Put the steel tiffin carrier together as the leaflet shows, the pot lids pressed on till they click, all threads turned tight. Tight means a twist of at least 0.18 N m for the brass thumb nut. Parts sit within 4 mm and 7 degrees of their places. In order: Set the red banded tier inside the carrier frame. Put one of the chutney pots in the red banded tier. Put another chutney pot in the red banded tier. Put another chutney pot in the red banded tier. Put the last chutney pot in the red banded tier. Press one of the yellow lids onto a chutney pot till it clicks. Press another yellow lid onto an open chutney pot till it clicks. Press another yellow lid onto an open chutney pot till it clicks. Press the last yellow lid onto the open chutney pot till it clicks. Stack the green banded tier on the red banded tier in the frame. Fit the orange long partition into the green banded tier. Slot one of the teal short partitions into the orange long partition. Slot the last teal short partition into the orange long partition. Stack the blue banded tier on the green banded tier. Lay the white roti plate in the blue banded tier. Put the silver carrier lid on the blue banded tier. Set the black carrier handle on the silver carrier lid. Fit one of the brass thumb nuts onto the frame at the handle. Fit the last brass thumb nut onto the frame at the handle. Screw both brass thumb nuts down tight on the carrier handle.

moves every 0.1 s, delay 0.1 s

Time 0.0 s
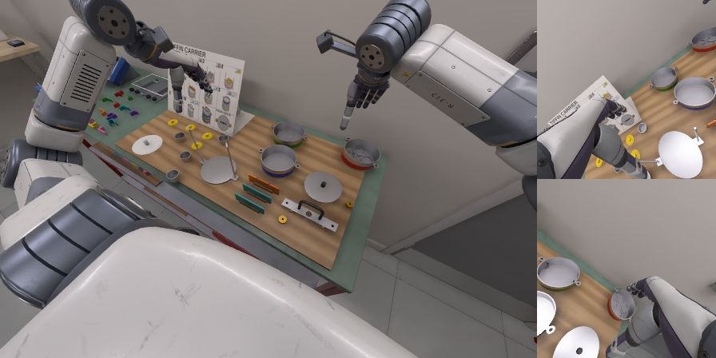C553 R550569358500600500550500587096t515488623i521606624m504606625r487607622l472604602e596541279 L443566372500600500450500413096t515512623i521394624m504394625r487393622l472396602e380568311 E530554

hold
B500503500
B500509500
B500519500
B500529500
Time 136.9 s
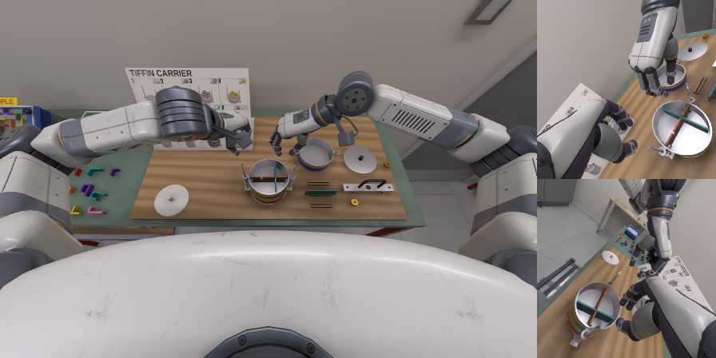C562 R510604330489599498401490509021t515529624i524565625m506565625r490541564l478540558e613567297 L478600329501600500459500409024t515473624i524434625m507434625r490460566l479461560e386570302 E500563

R553493511499520497500r500499501l500500501 L562499486500488501500e582505540
R552495511499519497500 L561505486500488501500e579493533
R552497511499520496500r500499501l500499501 L561509486500488500500e575477528
R553499512499520497500 L559516487500488500500e573469521
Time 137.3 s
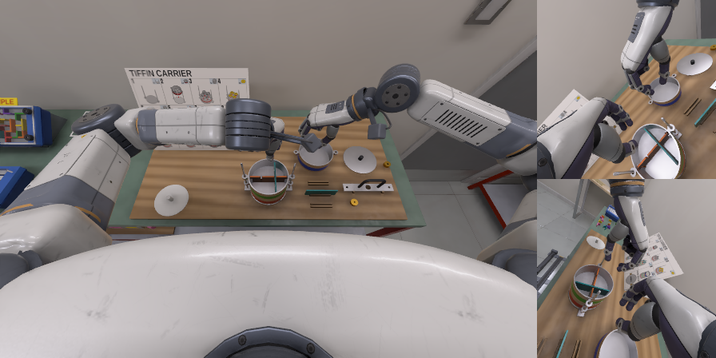C562 R533601335493600499407494537020t515529624i524565625m506564625r490540566l478540559e627559280 L504600324500600499477499403024t515473624i524434625m507434625r490460566l479461560e423568321 E500563

R552499512500519497500 L556522487500489500500e568473513
R551500511500519497500 L551530488500490500500e562495502
R547501510500518497500 L546538490500491499500e554519492
R536501508500514497500 L538547492500492499500e543535486
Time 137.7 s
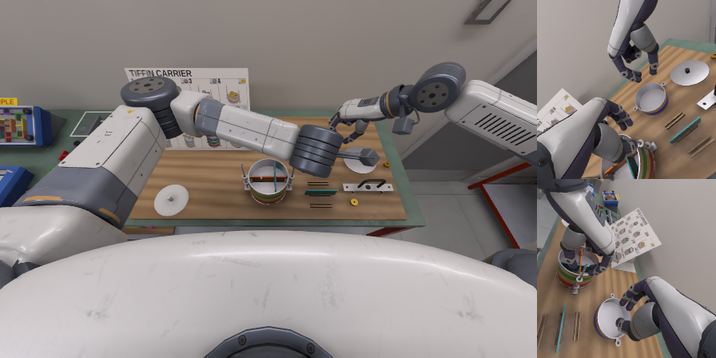C562 R553601340497600499420498560020t515529624i524565625m506564625r490540566l478539560e632554268 L525609319499600500491500400024t515473624i524434625m507434625r490460566l479461560e448565323 E500563

R523501506500509498500 L530553493500494499500e531547480
R511500503 L521556496500496500500e518557474
R505501502500502499500 L514557497500497500500e508561469
R503500501 L507547498e500551472
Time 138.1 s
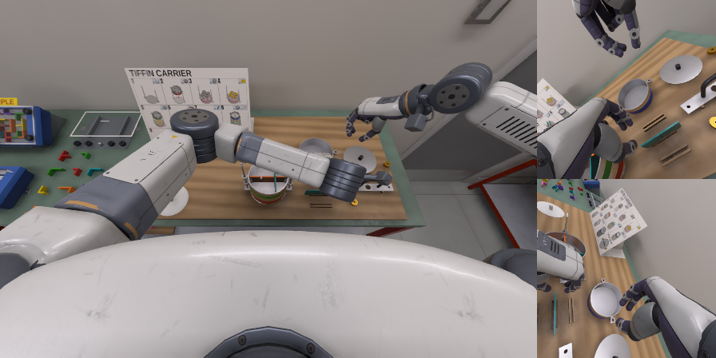C562 R562601342499600500427500569020t515529624i524565625m506564625r490540566l478539560e634553264 L537629317499600499499499400024t515473624i524434625m507434625r490460566l479461560e457585314 E500563

R502500500500501500500 L502535498e497537478
L500518500e496520488
R500500500
L500501501
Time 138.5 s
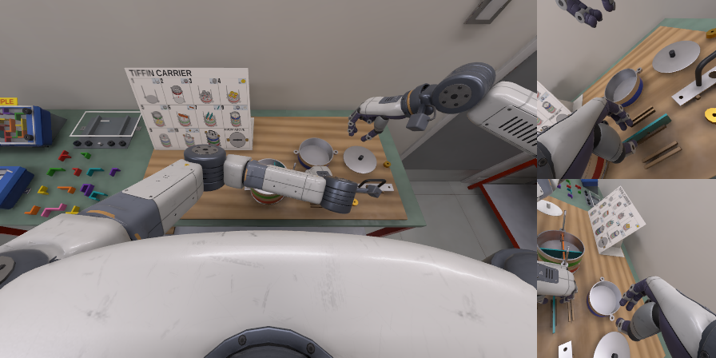C562 R563601342499600500428500570020t515529624i524565625m506564625r490540566l478539560e634553264 L538641316499600500500500400024t515473624i524434625m507434625r490460566l479461560e457594309 E500563

hold
hold
L499506500t500495500i500504500m500505500
L499511500e497510493
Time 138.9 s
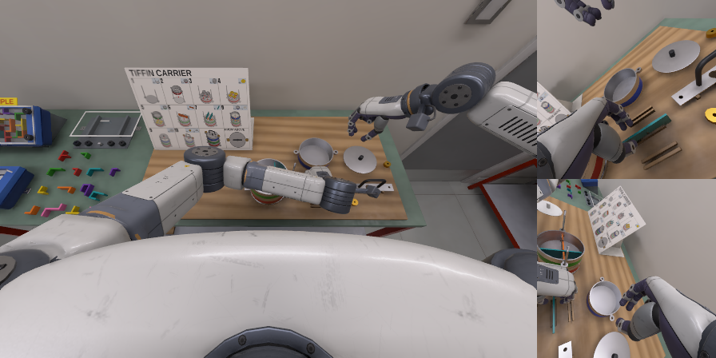C562 R563601342499600500428500570020t515529624i524565625m506564625r490540566l478539560e634553264 L538641316500600500500500400024t515472624i524434625m507434625r490460566l479461560e457594308 E500563

L499515500i500504500m500505500e496514490
L499513500t500496500i500504500m500505500e497513489
L500508500t500496500i500504500m500505500
L500504500t500496500i500504500m500505500
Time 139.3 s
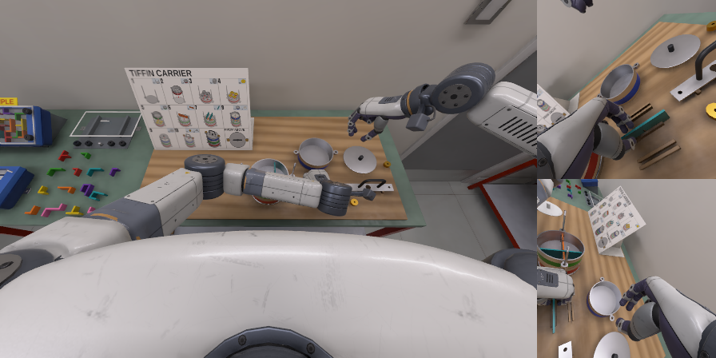C562 R563601342499600500428500570020t515529624i524565625m506564625r490540566l478539560e634553264 L538647316500600500500500400010t515466624i524440625m507442625r490460566l479461560e455599305 E500563

Lt500496500i500504500m500505500
Lt500496500i500504500m500505500
Lt500496500i500504500m499505500
R500500500 Lt500501500i500504500m499501499
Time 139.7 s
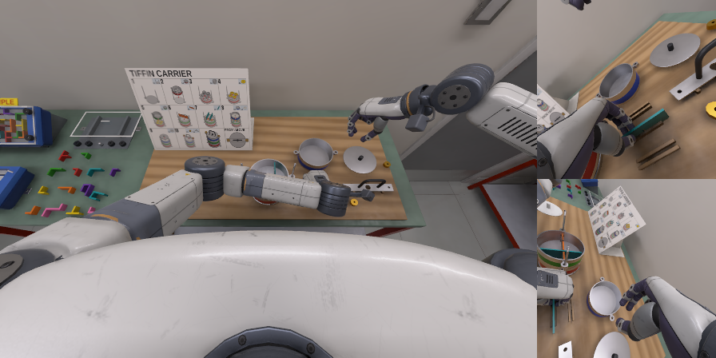C562 R563601342499600500428500570020t515529624i524565625m506564625r490540566l478539560e634553264 L538647316500600500500500400002t515463625i524445625m507446626r490460566l479461560e455600305 E500563

Lt500501500i500505500
L500500500t502478491i498508496m499511494r500499499l500500499
Lt505459477i496516491m498520488r501500497l501500497
L500494500t509449463i494523486m498526483e500502499
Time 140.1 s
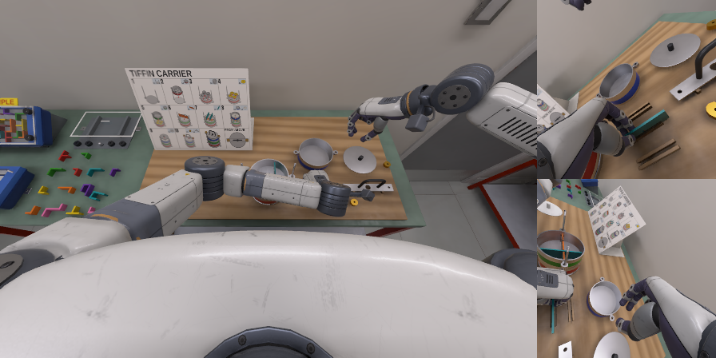C562 R563601342499600500428500570020t515529624i524565625m506564625r490540566l478539560e634553264 L538647316500600500500500400000t515461624i525448625m506448625r490460565l479461559e455600305 E500563

L500484500t508451465r500500497l501499497e500502499
L498470499500501499500i492522487r500500497l501500497e499496504
L495456497500504499500i494524486m497526482r500500497l500500498
L489449495500509500500r500500497l500500498
